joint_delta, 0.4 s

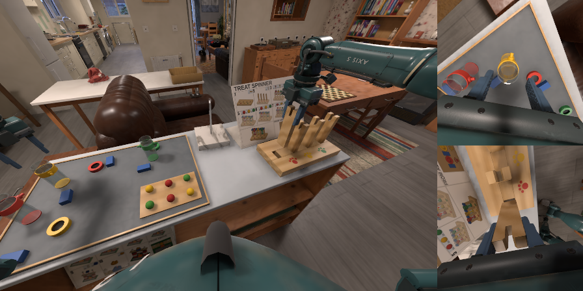R joints 108 36 -107 68 -74 91 -82, 569 -262 1066, -1 0 -100, -93 -38 1, 44. L joints 54 66 -27 60 -117 105 46, 443 618 997, 3 0 -100, 90 -44 3, 62. Torso joints 414. Base. Camera 113 0 1348, 74 0 -67, 0 -100 0

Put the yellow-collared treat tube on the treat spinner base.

R501500500501500500501490 L465509505519518486507500 B500500500
